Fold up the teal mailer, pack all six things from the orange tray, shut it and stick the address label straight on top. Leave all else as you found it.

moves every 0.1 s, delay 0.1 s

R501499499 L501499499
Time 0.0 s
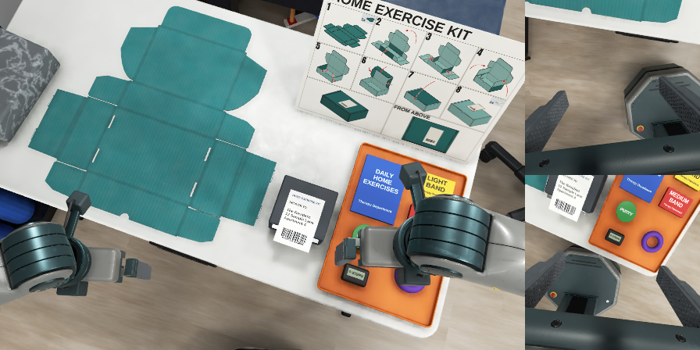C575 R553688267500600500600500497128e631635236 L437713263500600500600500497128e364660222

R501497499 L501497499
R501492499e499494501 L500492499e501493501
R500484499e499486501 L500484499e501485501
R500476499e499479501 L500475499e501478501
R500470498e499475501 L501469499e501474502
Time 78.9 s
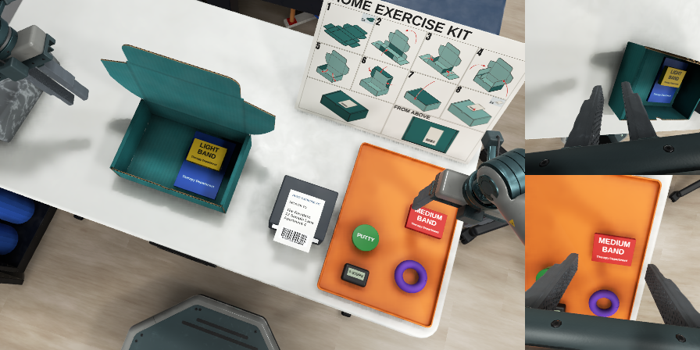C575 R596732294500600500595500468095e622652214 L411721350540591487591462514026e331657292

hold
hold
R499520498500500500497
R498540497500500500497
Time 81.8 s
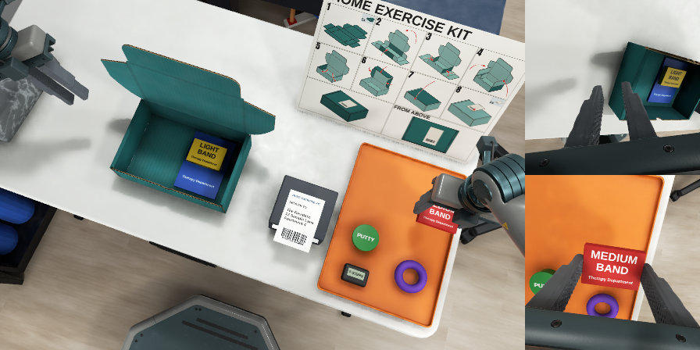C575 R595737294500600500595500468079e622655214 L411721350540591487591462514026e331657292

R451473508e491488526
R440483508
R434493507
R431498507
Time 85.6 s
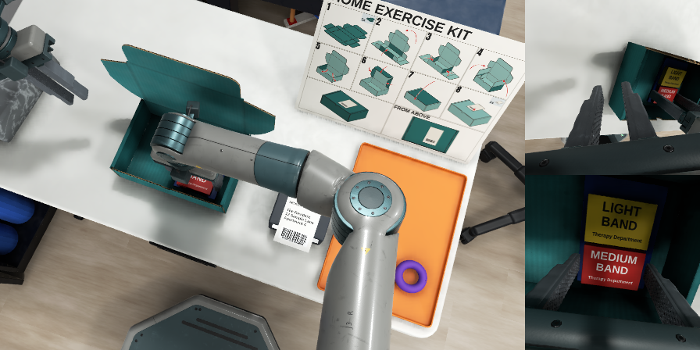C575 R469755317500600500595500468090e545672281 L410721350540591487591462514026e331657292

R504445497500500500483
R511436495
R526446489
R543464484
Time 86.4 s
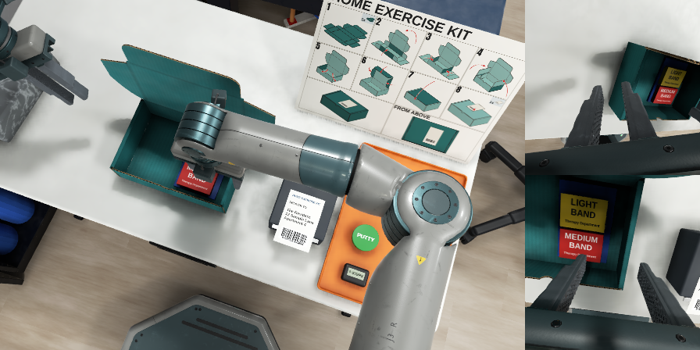C575 R486732311500600500595500468073e564658277 L411721350540591487591462514026e331657292

R569499474
R568500474
R568500474e553495458
R568500474e552495454
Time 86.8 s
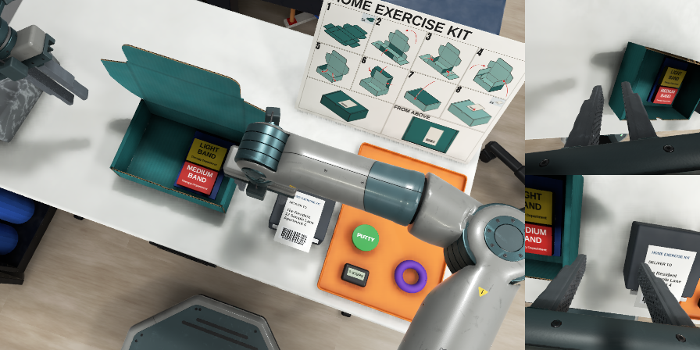C575 R508732303500600501595500468073e584657265 L410721350540591487591462514026e331657292

R569499473e549495451
R569499473e547495448
R569499473e545494445
R568499474
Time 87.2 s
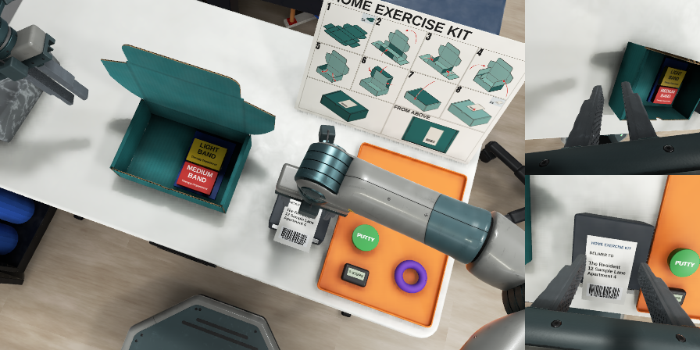C575 R531732295500600501595500468073e602655249 L410721350540591487591462514026e331657292

R568499474
R568499474
R557500477
R536500485
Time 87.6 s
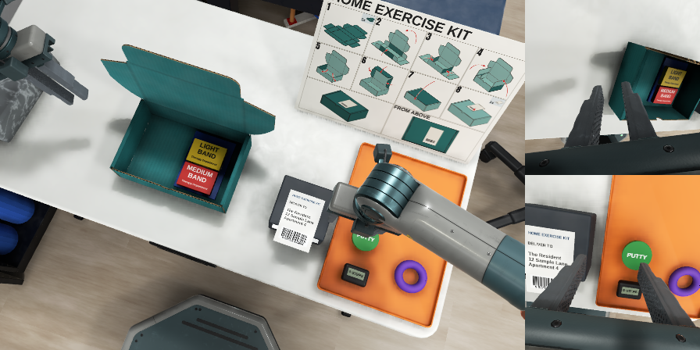C575 R556732287500600501595500468073e618653225 L410721350540591487591462514026e331657292

R517500492
hold
hold
R500499499
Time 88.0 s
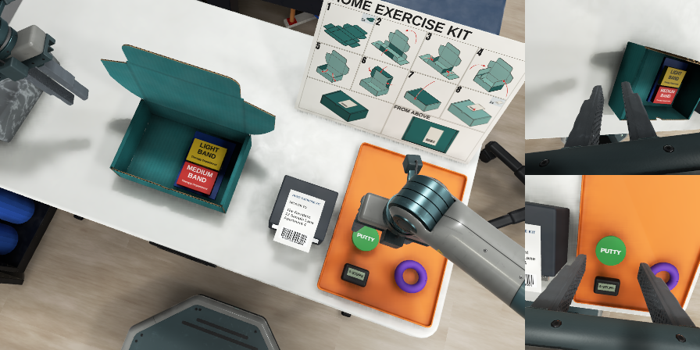C575 R562732284500600500595500468073e619653222 L411721350540591487591462514026e331657292

hold
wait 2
R499499500
hold
hold
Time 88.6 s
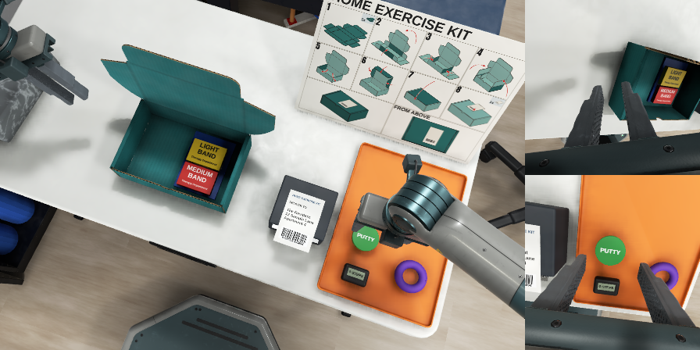C575 R562732284500600500595500468073e619653222 L411721350540591487591462514026e331657292

hold
R499520499
R498540500
R497557500e494528507
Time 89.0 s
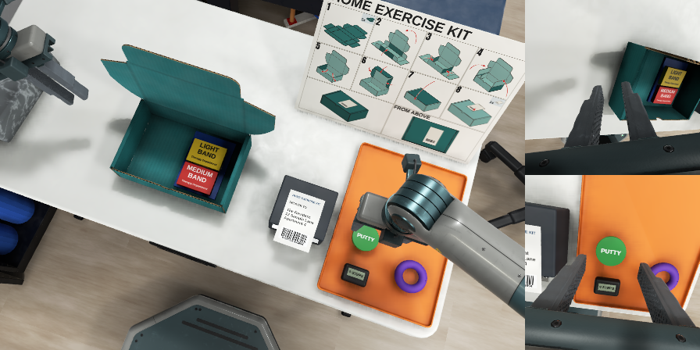C575 R562733284500600500595500468073e619654222 L411721350540591487591462514026e331657292

R498560500e493528507
R499550499
R499535499
R500519499
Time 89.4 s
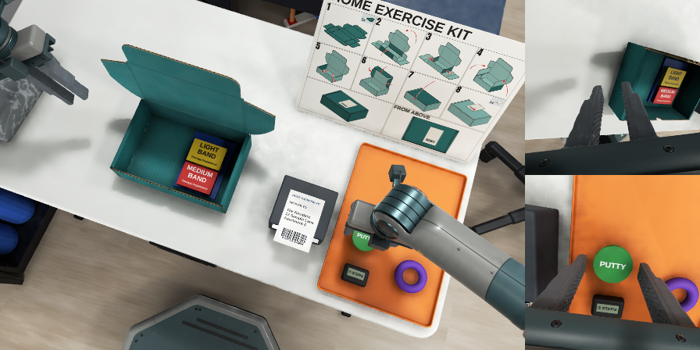C575 R561752285500600500595500468073e617662224 L411721350540591487591462514026e331657292

hold
R500503499
hold
hold
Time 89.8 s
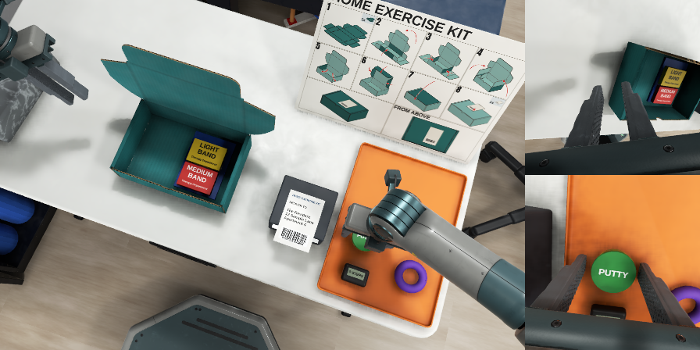C575 R561757285500600500595500468073e616665225 L411721350540591487591462514026e331657292

R500499499500500500470
hold
hold
hold
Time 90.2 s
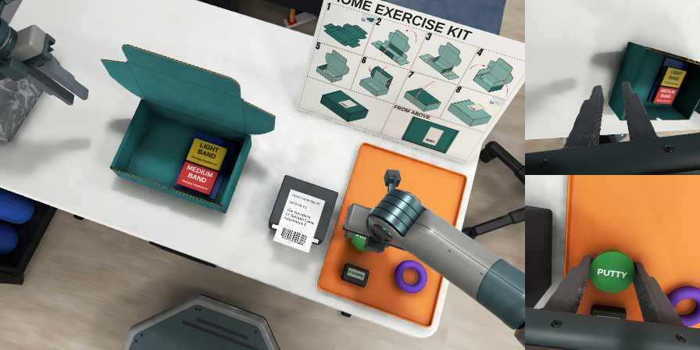C575 R561757285500600500595500468057e616665225 L411721350540591487591462514026e331657292

R501496499
R500480499
R500462499
R500447499
R500445498
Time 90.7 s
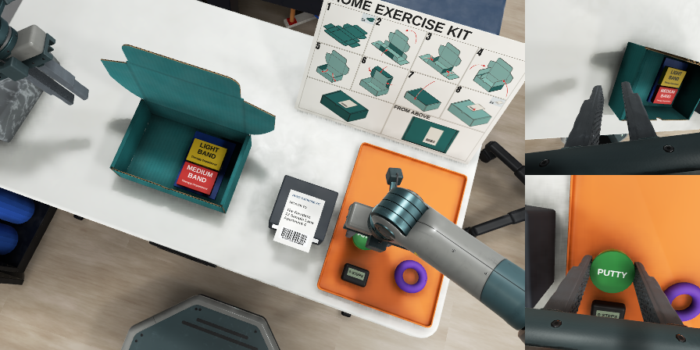C575 R561752285500600500595500468057e617663224 L411721350540591487591462514026e331657292

R500459499
R500477499
hold
hold
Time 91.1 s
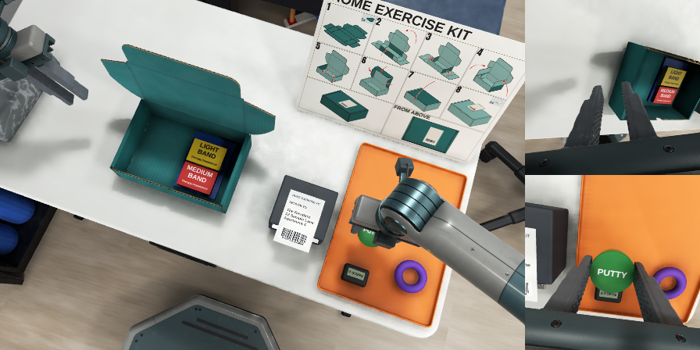C575 R561738285500600500595500468057e618656223 L410721350540591487591462514026e331657292

hold
hold
R487485505
R474472512e488487527
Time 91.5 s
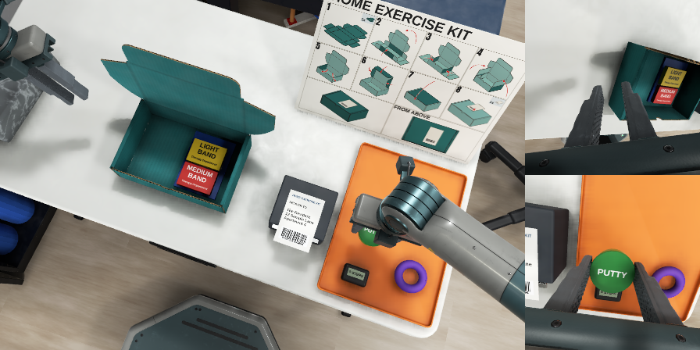C575 R561737285500600500595500468057e618656223 L411721350540591487591462514026e331657292

R459473522e479487543
R450483529
R444493533
R442497535
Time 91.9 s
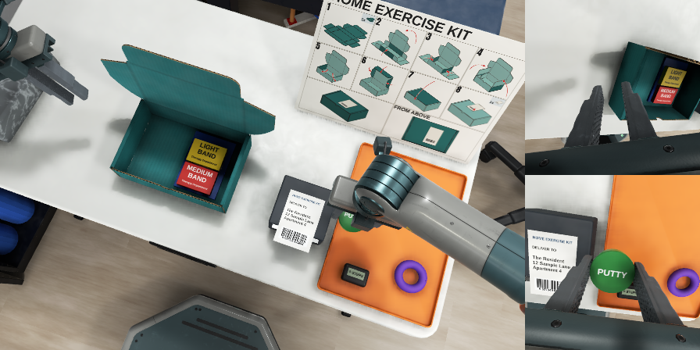C575 R545730294500600500595499468057e610653239 L410721350540591487591462514026e331657292

R442498535
R442499535
R442499534
R441499534e449501547
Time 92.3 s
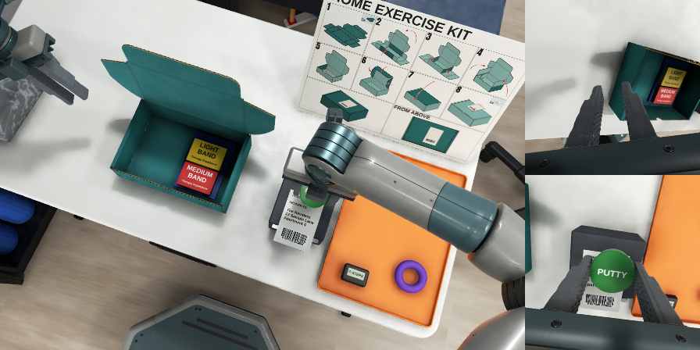C575 R529730304501600499595499468057e599654253 L410721350540591487591462514026e331657292

R441499533
R440498531
R439498529
R438498528
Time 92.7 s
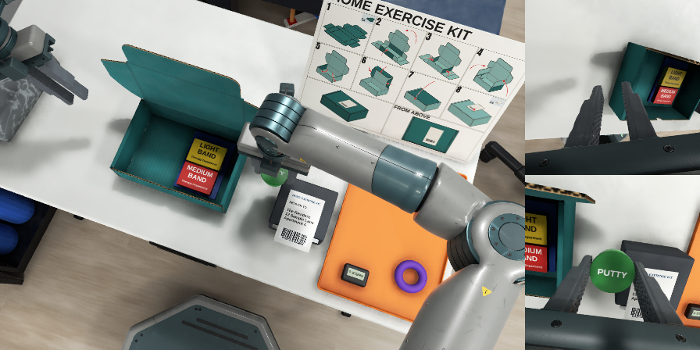C575 R509730315501600499595499468057e582654267 L410721350540591487591462514026e331657292

R438499526
R437499525
R437499523
R436498523
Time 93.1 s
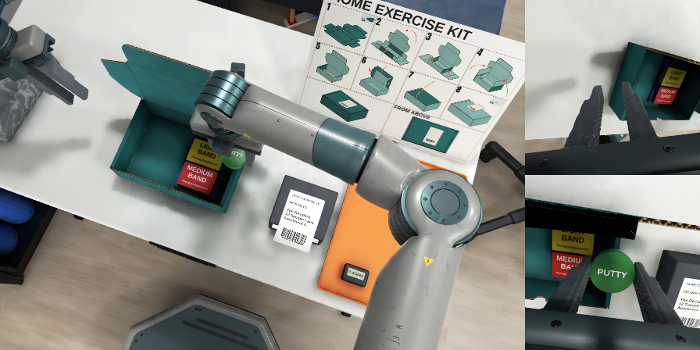C575 R488730323501600499595499468057e563655278 L410721350540591487591462514026e331657292

R436498523
R436499523
R437502523
R440508522
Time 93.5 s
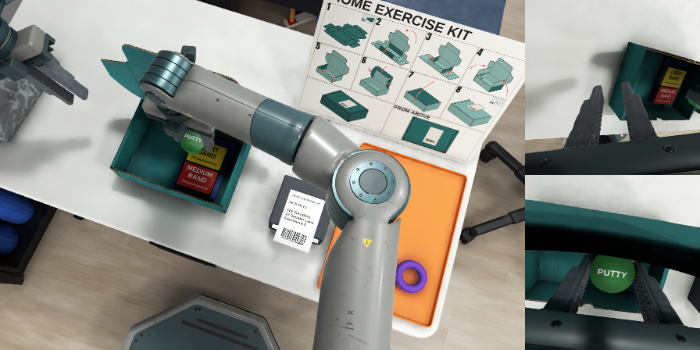C575 R465730332501600499595499468057e535655285 L410721350540591487591462514026e331657292

R452524517
R467541512
R483556506
R493561503
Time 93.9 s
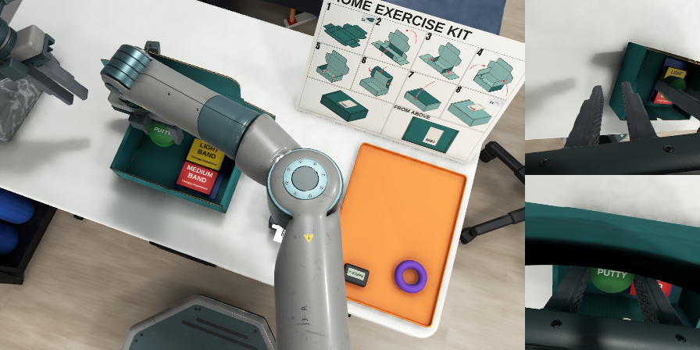C575 R452738337501600499595499468057e520659286 L410721350540591487591462514026e331657292

R499553500
R500539499
R501522498
hold
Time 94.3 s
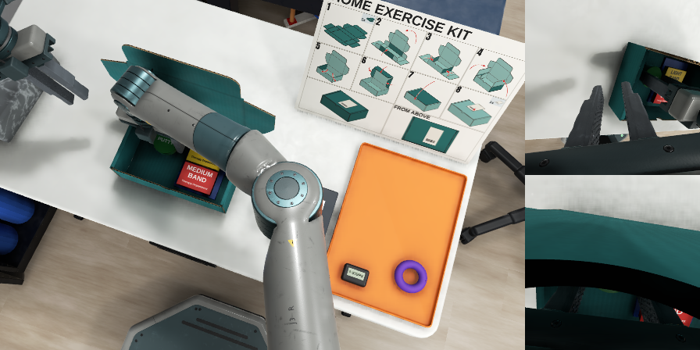C575 R451755337500600500595500468057e515669284 L411721350540591487591462514026e331657292

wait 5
R501498499
hold
R502498499
hold
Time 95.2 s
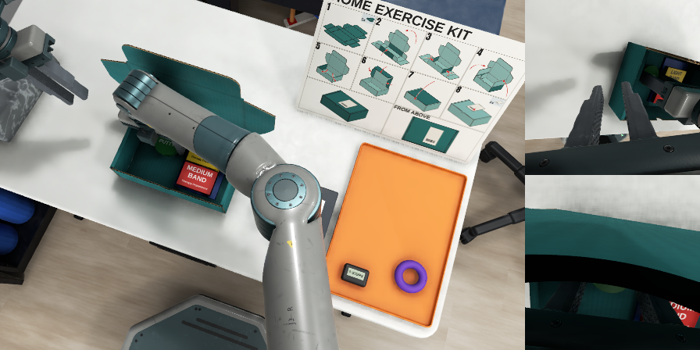C575 R451757337500600500595500468057e515671284 L410721350540591487591462514026e331657292

hold
hold
R500499498500500500511
hold
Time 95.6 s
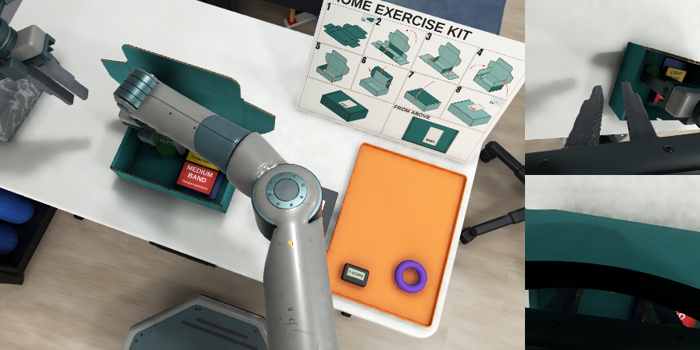C575 R451757337500600500595500468057e515671284 L410721350540591487591462514026e331657292

hold
hold
R501495499
R501476499
R502454499501500500503
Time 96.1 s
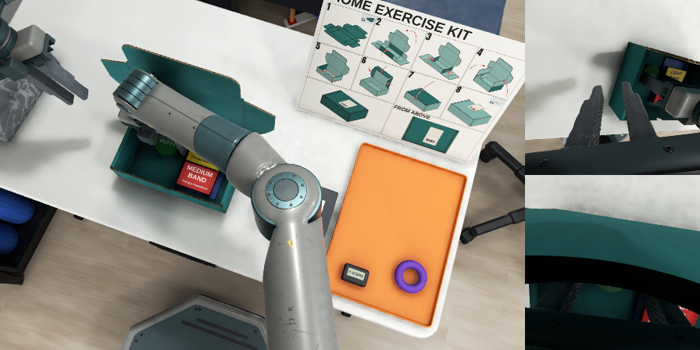C575 R451756337500600500595500468068e515671284 L410721350540591487591462514026e331657292

R504437497
R510435494
R528449488
R546467481
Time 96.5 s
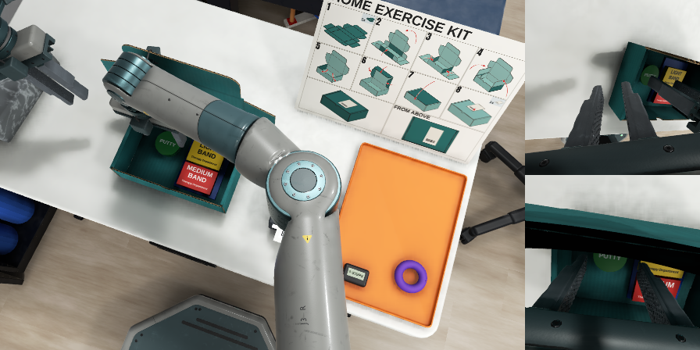C575 R453738337500600501595500468071e520661286 L410721350540591487591462514026e331657292

R560484476
R566493474
R568498473
R568499472
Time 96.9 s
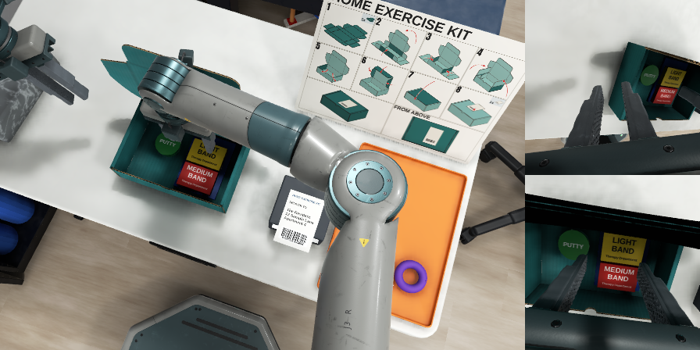C575 R471732330500600502595500468071e540656284 L411721350540591487591462514026e331657292

R568500472
R568500471
R567500469
R565500465
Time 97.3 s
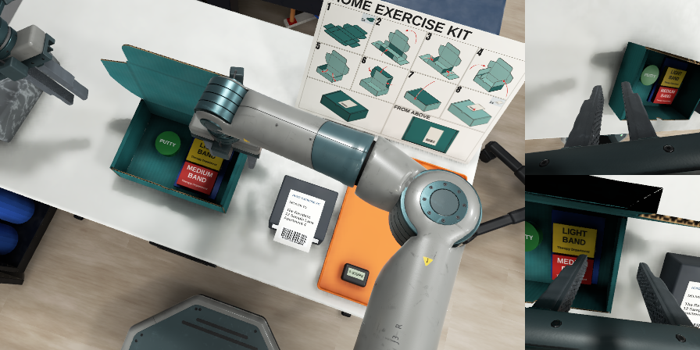C575 R493732322500600502595500468071e563655278 L410721350540591487591462514026e331657292

R562500461
R560500457
R556500453
R554500450
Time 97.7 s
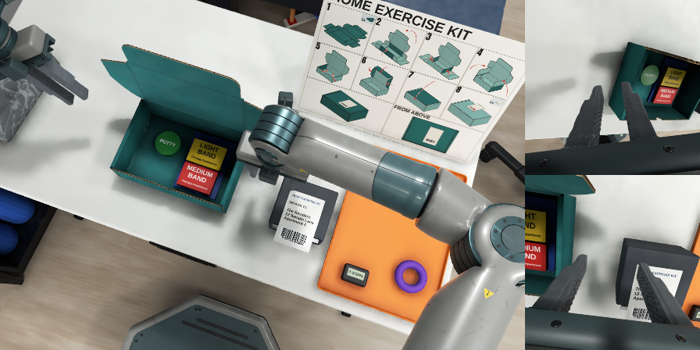C575 R513732310500600501595500468071e583654266 L410721350540591487591462514026e331657292

R551500447
R549500445
R548500444
R548500444
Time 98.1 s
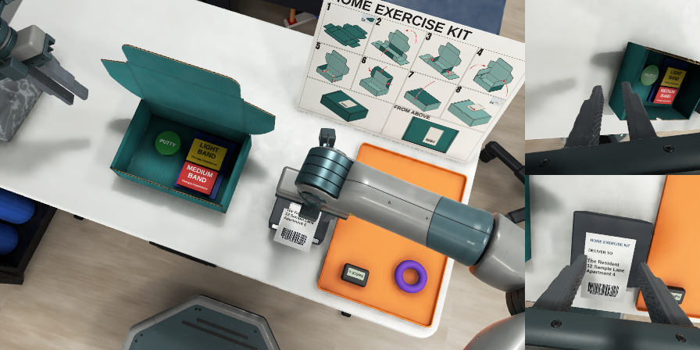C575 R532732291500600501595500468071e604654246 L410721350540591487591462514026e331657292

R548500445
R548500445
R548500445
R545500447499500500500e529496433
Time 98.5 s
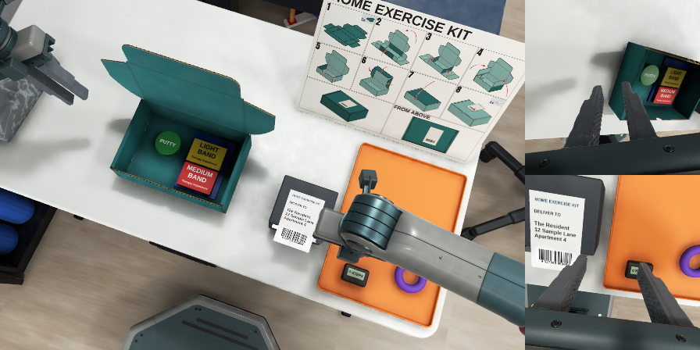C575 R546732276500600501595500468071e615654231 L410721350540591487591462514026e331657292

R533500461e520494450
Re510497473
hold
hold
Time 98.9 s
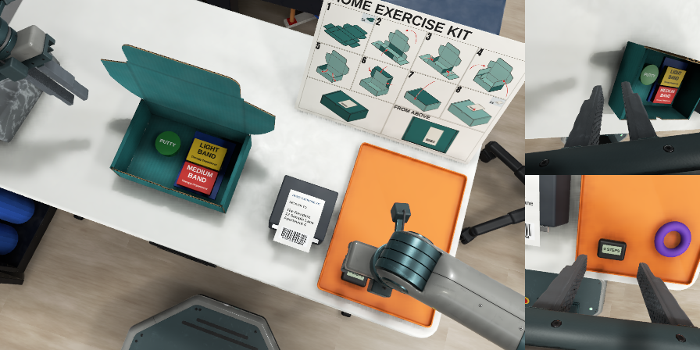C575 R556732264500600501595501468071e623653212 L411721350540591487591462514026e331657292

hold
hold
hold
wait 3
R498520500500500500497
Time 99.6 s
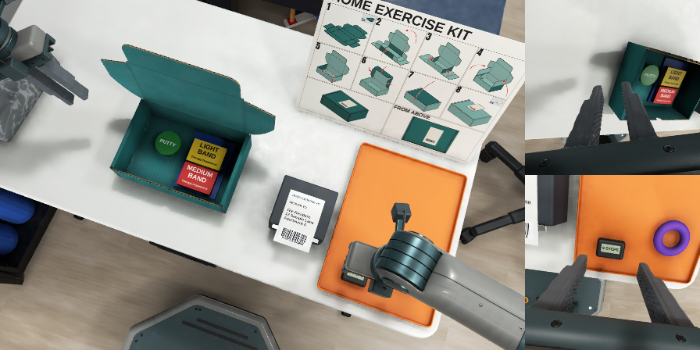C575 R556732264500600500595500468071e623653213 L411721350540591487591462514026e331657292

R497541500500500500497
R497558499
R498560500e494530507
R499550499
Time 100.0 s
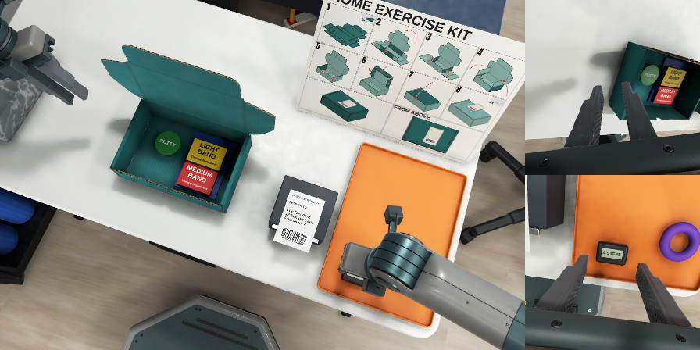C575 R555742265500600500595500468068e622659214 L410721350540591487591462514026e331657292

R500535499
R500519498
hold
hold
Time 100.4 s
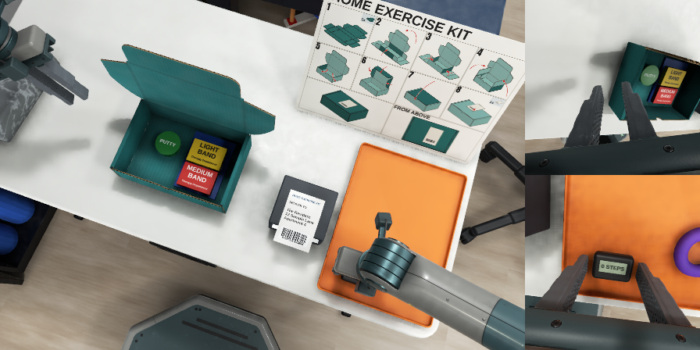C575 R555756264500600500595500468068e620665215 L411721350540591487591462514026e331657292

hold
hold
R500499499500500500472
hold
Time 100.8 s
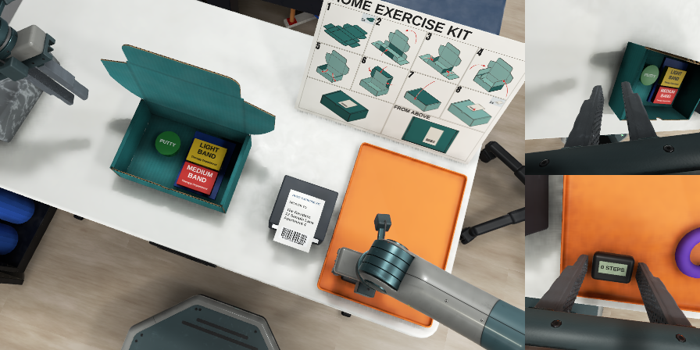C575 R555757264500600500595500468068e620666215 L411721350540591487591462514026e331657292

hold
hold
R500489500
R500471500
R500454499
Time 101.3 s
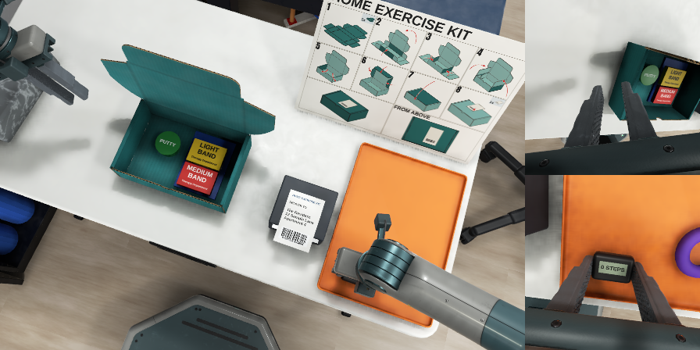C575 R555756264500600500595500468054e620665215 L411721350540591487591462514026e331657292

R500445499
R500451498
R500469498
hold
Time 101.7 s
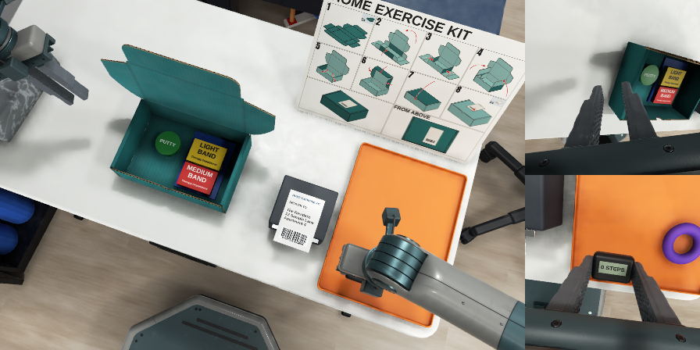C575 R555741265500600501595500468054e622658214 L411721350540591487591462514026e331657292

R500495499
hold
hold
R488484507e495490517
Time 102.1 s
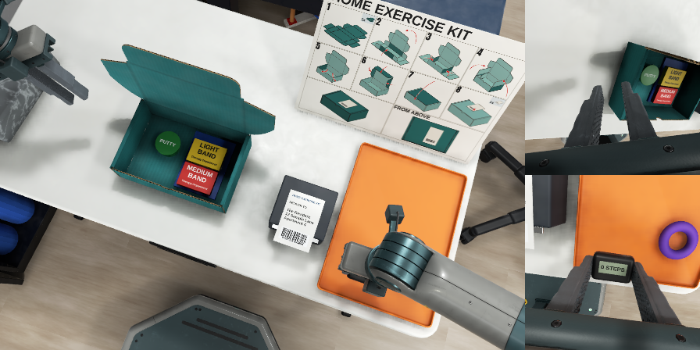C575 R555737264500600500595500468054e622656214 L411721350540591487591462514026e331657292

R474472515
R460473527
R452484535
R449494541
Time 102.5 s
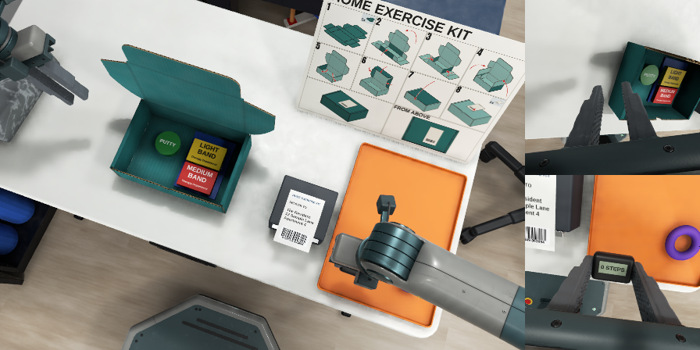C575 R547731270500600500595500468054e616653228 L411721350540591487591462514026e331657292

R447497543
R447498543e456503562
R446499543e455500558
R446499543
